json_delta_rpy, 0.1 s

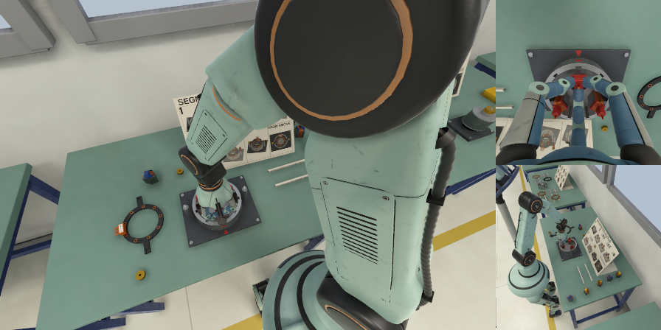R 285 191 108, -10 0 -100, 49 87 -5, 8, tips 0 -14 146, 12 7 146, -7 5 146. Base. Camera 36 187 698, 53 -18 -83, -32 -95 0

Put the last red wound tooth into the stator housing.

{"arm": {"position": {"x": 0.2, "y": 0.2, "z": -1.8}, "grip": 0.00}}
